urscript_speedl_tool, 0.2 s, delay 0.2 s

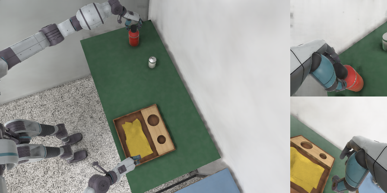R -31 1176 22, 31 94 15, 83 -34 44, 38, tips 23 18 143, 23 98 145, 9 55 92. L -46 1196 1001, 0 100 0, -95 0 -30, 59, tips 22 -17 153, 30 -97 155, 6 -96 155. Base. Camera 1387, 3 94 34, 100 -4 0

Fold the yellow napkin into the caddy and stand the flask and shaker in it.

speedl(in_tool([0.000, 0.000, 0.000, 0.00, 0.00, 0.00]), a=5) # right
rq_move(173) # right
set_thumb([0.000, 0.000, 0.000]) # right
set_index([0.000, 0.000, 0.000]) # right
set_middle([0.000, 0.000, 0.000]) # right
speedl(in_tool([0.001, 0.003, 0.004, 0.00, 0.00, 0.00]), a=5) # left
rq_move(159) # left
set_thumb([0.000, -0.012, 0.000]) # left
set_index([0.000, 0.018, 0.000]) # left
set_middle([0.000, 0.016, 0.000]) # left
set_base([0.000, 0.000, 0.00])
